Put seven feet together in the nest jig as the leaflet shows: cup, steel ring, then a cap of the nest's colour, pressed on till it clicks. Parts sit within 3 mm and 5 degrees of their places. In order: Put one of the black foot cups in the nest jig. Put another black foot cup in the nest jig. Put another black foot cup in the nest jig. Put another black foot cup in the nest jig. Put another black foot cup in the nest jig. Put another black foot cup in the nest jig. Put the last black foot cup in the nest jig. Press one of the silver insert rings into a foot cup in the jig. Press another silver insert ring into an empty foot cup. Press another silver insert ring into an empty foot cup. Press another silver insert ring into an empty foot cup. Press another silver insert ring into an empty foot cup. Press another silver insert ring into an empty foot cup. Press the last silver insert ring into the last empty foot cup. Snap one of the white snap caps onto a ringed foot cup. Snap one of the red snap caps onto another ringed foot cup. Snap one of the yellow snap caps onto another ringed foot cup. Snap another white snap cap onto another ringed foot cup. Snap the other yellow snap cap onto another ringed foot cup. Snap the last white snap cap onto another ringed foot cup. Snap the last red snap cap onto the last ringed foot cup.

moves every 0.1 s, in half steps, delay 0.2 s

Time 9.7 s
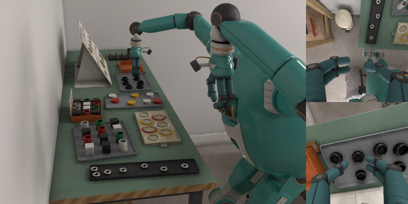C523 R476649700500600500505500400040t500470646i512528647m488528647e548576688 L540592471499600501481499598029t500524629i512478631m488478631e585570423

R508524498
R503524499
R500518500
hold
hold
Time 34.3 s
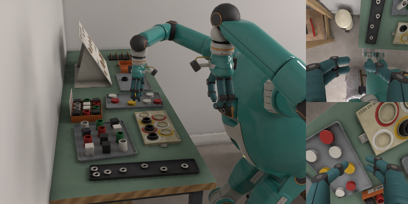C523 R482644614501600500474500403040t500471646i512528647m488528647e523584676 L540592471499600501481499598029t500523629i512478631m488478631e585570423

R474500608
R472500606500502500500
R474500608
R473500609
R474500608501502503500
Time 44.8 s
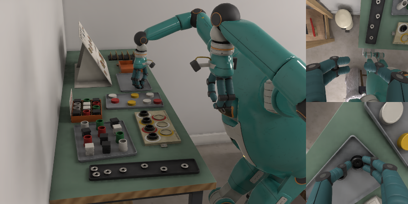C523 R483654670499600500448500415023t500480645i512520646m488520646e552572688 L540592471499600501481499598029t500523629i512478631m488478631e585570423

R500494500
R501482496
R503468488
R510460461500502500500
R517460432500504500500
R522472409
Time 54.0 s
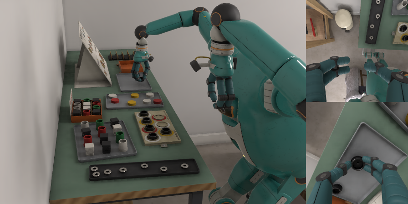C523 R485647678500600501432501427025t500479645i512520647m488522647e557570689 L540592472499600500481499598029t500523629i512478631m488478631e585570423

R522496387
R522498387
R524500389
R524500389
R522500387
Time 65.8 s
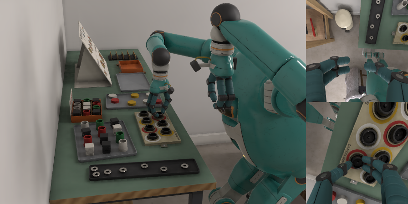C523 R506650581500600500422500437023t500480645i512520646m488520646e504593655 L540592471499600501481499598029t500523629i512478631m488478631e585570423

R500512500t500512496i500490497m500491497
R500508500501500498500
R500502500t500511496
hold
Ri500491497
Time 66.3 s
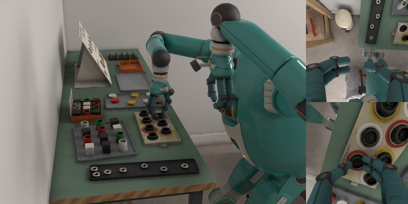C523 R506652581500600501422501437023t500479645i512520646m488520646e504594655 L540592471499600501481499598029t500523629i512478631m488478631e585570423

Rt500509497i500493498m500494498 L499502502t500497500i500503500m500503500
R500502500t500503499i500498499m500498499 L496514507t500498499i500503499m500503499
Rt500499500i500501500m500501500 L489530512500502500500t500498500i500502500m500502500
Rt500498500i500502500m500502500 L485546519500514500500t500498499i500503499m500503499
R500498500t500497500i500503500m500503500 L482558524498526499500t500494497i500506498m500506498
R500496500t500497500i500503500m500503500 L479566527498532499500t500499500i500501500m500501500
R500492500 L477570528500534500500t500502501i500498501m500498501
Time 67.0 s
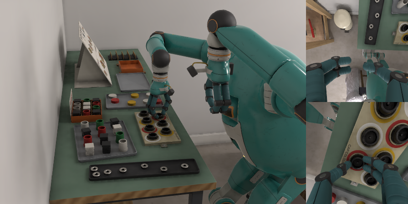C523 R506652581500600501422501437028t500477645i512522646m488522646e504594655 L538600475499600500488500599022t500520629i512481630m488481630e582572423

R501482506t500498500 L477570528499536502500t500503502
R500468514t500498500i500501500m500501500 L478570529499536502500
R499454540 L478570529499536502500e462524506
R500446568 L478572529500534500500e461526508
R500446587 L478570529497534501500
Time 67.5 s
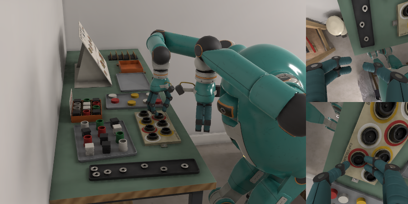C523 R506647583500600501422501437034t500474646i512525646m488525646e507590659 L532619482499600499520501598023t500521629i512481630m488481630e573579423

R500452597500500500500 L479572527499536502500
R500456601 L481572525499536502500
R500458601500500500500 L484572523499534502500
R499460603 L485572519499532502500
R499460603500500500500 L488568514499530502500
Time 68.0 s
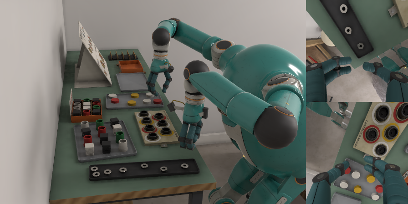C523 R506633608500600500422500437035t500473646i512525646m488525646e531578680 L527638489499600497551503586023t500521629i512481630m488481630e562589426

R500460604 L493556510500520500500
R500458601 L497542505
R499460598500500500500 L499522502
R501464592e577482508 L500508500
R502472573e552492506
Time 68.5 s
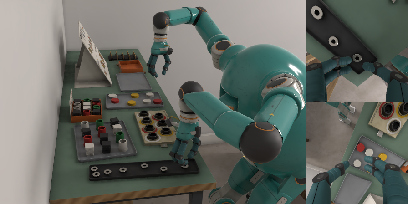C523 R506622635500600500422500437035t500473646i512525646m488525646e561568688 L524653492498600497565503576023t500521629i512481630m488481630e559597427

R500482550e529498503
R498492525
hold
hold
hold
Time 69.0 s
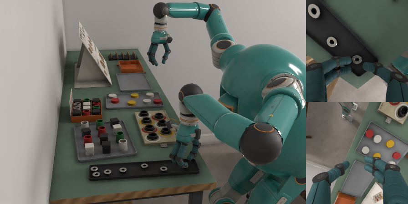C523 R506617649500600499422500437035t500473646i512525646m488525646e569567689 L524654492498600497565503576023t500521629i512481630m488481630e559597427

L498506503
L495514504
R500500500 L495518504
L499518502
L500512500
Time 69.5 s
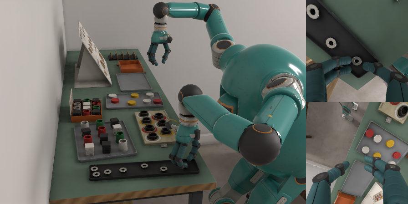C523 R506617649500600500422500437035t500473646i512525646m488525646e568567689 L524655493498600497565503576023t500521629i512481630m488481630e558599427

hold
hold
hold
L502502501t500493500i500505500m500505500
L501504503
Li500505500m500505500
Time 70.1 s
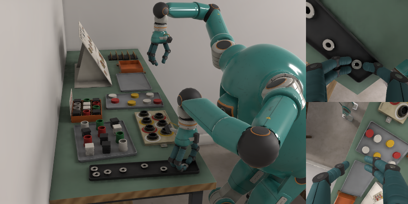C523 R506617649500600500422500437035t500473646i512525646m488525646e568567689 L524657493498600497565504576021t500519629i512481631m488481631e558600427

Lt500501500i500501500m500501500
Lt500497497i500504498m500504498
Lt500492495i500507496m500508496
Lt500489493i500510495m500510495
hold
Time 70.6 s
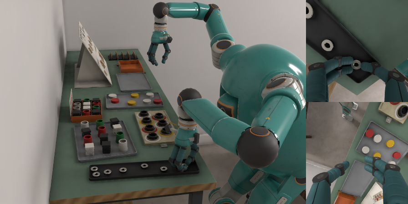C523 R506617649500600500422500437035t500473646i512525646m488525646e568567689 L524658493498600497565504576015t500516629i512484630m488484631e558600427

L500500500t500488493m500511494
L500496500i500511495
L500482500
L497464505
L491448525499504502500e471474519
L479440549499508502500
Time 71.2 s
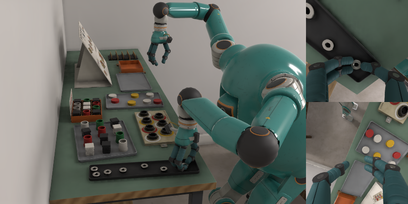C523 R506617649500600500422500437035t500473646i512525646m488525646e568567689 L524655493498600497565504576014t500516629i512484631m488484631e557598428

L471450572500510500500
L464470589499510497500
L463486598500510500500
L463494598500512500500
L463500598500512500500e429496588
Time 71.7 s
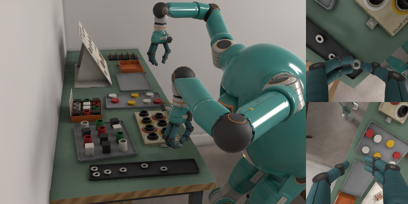C523 R506617649500600500422500437035t500473646i512525646m488525646e568566689 L517643511498600497571504571014t500516629i512484631m488484631e537597444

L463500598502510501500e441474588
L463500598502510501500e450474589
L460498599501510503500
L462502600502510501500
L463500598502510501500
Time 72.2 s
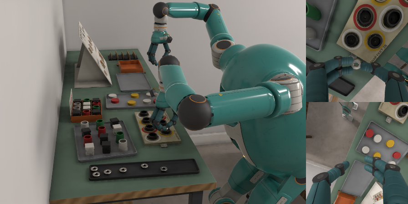C523 R506617649500600500422500437035t500473646i512525646m488525646e568567689 L507643537498600497577504563014t500516629i512485631m488484631e521593468

L463498598502512501500
L462500597502512501500
L462502597502510501500
L463504598501510503500
L465508595501510503500
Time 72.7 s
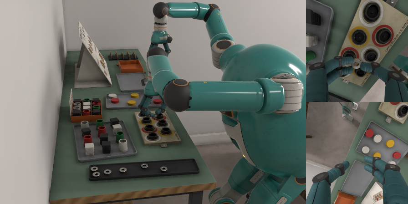C523 R506617649500600500422500437035t500473646i512525646m488525646e568567689 L497643564497600498583503555014t500516629i512485631m488485630e515593495

L468514584502510501500
L475524558
L486528532
L495518511
hold
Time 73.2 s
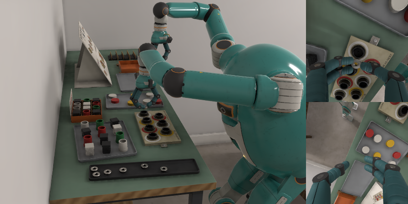C523 R506617649500600500422500437035t500473646i512525646m488525646e568567689 L490647585497600498587504549014t500516629i512485631m488485630e517594516

Lt500488493i500511494m500511495
hold
L500502500
L499506502t500490494i500509495m500509496
L498510503t500491495i500508495m500508496
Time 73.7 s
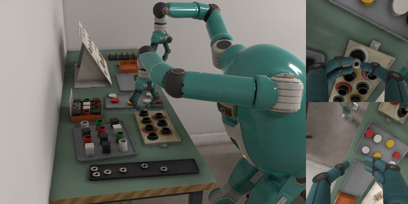C523 R506617649500600500422500437035t500473646i512525646m488525646e568567689 L489649585497600498587504549014t500516630i512485631m488485631e517594516

L499512504t500492496i500507496m500507497
L499512504
L498510503t500493495m500506497
L499508502i500506497
L500506500t500493496
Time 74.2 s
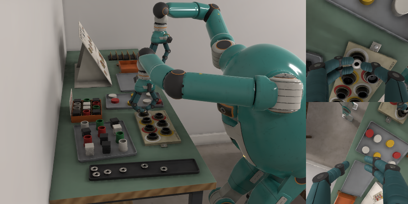C523 R506617649500600500422500437035t500473646i512525646m488525646e568567689 L489652586497600498587504549014t500516630i512485630m488485631e517596517

Lm500505498
L500502500
Li500505497
hold
hold
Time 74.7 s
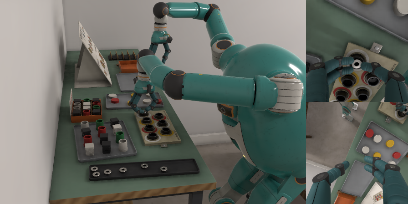C523 R506617649500600500422500437035t500473646i512525646m488525646e568567689 L489652586497600498587504549014t500516630i512485630m488485631e517596517

L500504500t500497499i500503499m500503499
Lt500500501i500501500m500501500
L500502500t500502500i500499500m500499500
L500500500t500503501i500497500m500497500
L500496500t500505501i500495500m500495500
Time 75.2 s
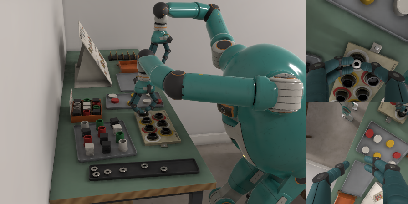C523 R506617649500600500422500437035t500473646i512525646m488525646e568567689 L489653586497600499587504549014t500516630i512485631m488485631e517596517

L501492498t500507501i500494500m500494500
L499482494t500506500
L497472486t500503499
L493464457500502500500m500499499
L490464426
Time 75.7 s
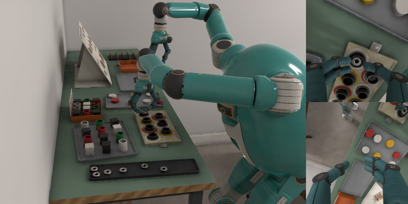C523 R506617649500600500422500437035t500473646i512525646m488525646e568567689 L489650586497600498587504549027t500523630i512479631m488479631e517594516

L487476405498502499500
L485488396498504499500t500499500
L485496393
L485498393500502500500
L485500393500504500500
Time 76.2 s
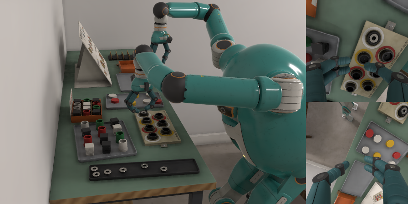C523 R506617649500600500422500437035t500473646i512525646m488525646e568567689 L485643564496600498588504547028t500523629i512478631m488478630e516592493

L486500392
L485500393499502497500
L485500393499504497500
L485502393498504499500
L485500393
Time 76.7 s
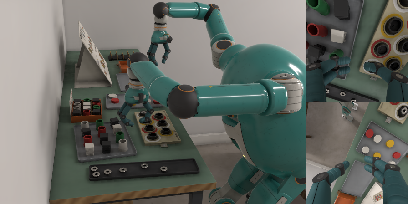C523 R506617649500600500422500437035t500473646i512525646m488525646e569567689 L481643535496600499589504545027t500523629i512478631m488478630e521593469

L485500393500502500500
L485500393500504500500
L486506395
L485514396498502499500
L486532406498504499500
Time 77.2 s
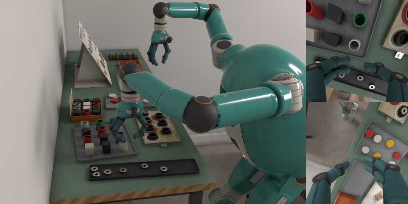C523 R506617649500600500422500437035t500473646i512525646m488525646e569567689 L477643506496600499591504542027t500523629i512478631m488478630e531593451

L489546423
L493550452
L497542479
L501524496
hold
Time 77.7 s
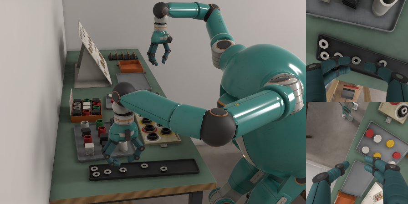C523 R506617649500600500422500437035t500473646i512525646m488525646e568567689 L474653486497600498592504540027t500523629i512478631m488478630e537597444

L499500502
hold
L500502500t500496500i500504500m500504500
L500512500t500495500i500505500m500505500
L500520500i500505500
Lt500497500i500505500m500505500
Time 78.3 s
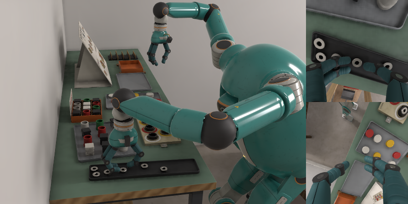C523 R506617649500600500422500437035t500473646i512525646m488525646e568567689 L474656486496600498591504540022t500520629i512481631m488481630e537598444

L500502500t500498500i500505500m500505500
Lt500497500i500505500m500505500
Lt500502500i500502500m500499500
Lt500496497i500503498m500503498
Lt500491495i500507496m500507496
